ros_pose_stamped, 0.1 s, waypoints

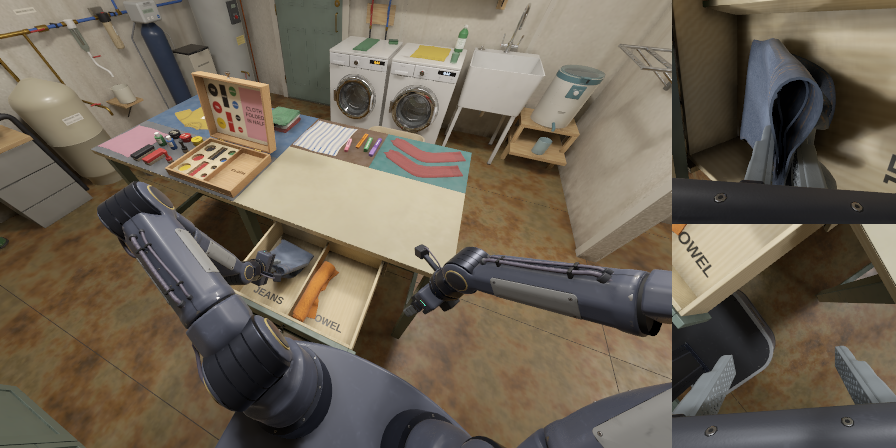R 368 -70 943, 9 14 -99, 86 -50 1, 90. L 381 434 758, 64 0 -77, -77 0 -64, 14. Base. Head 24 50. Camera 43 33 1564, 59 26 -77, 41 -91 0
right_pose: {position: {x: 0.3676, y: -0.0704, z: 0.9434}, orientation: {x: -0.864, y: -0.496, z: -0.073, w: 0.038}}
right_gripper: {position: 0.0900}
left_pose: {position: {x: 0.3813, y: 0.4340, z: 0.7580}, orientation: {x: -0.664, y: 0.667, z: -0.240, w: 0.239}}
left_gripper: {position: 0.0139}
base: {forward: 0.0000, left: 0.0000, turn_left: 0.000}
head: {pan: 0.421, tilt: 0.872}

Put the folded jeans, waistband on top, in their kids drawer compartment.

right_pose: {position: {x: 0.3677, y: -0.0706, z: 0.9433}, orientation: {x: -0.861, y: -0.502, z: -0.072, w: 0.038}}
left_pose: {position: {x: 0.3685, y: 0.4336, z: 0.7476}, orientation: {x: -0.668, y: 0.669, z: -0.233, w: 0.229}}
left_gripper: {position: 0.0084}
base: {forward: -0.0003, left: -0.0002, turn_left: 0.000}
head: {pan: 0.416, tilt: 0.873}
